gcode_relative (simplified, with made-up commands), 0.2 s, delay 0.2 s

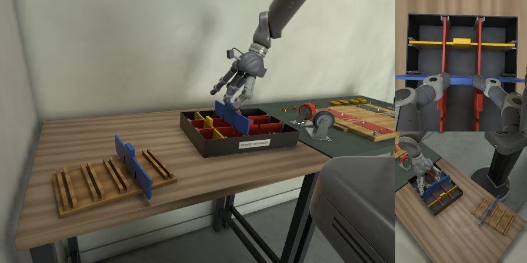R 691 130 134, -10 38 -92, 98 19 -3, 31, tips 0 -28 175, 30 108 170, 0 26 177, -30 97 176. Camera -103 379 367, 91 -15 -40, -14 -99 7

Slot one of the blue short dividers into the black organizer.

G91 G1 X-1.1 Y0.0 Z-8.7 A0.0 B-0.3 C0.0 S16.6
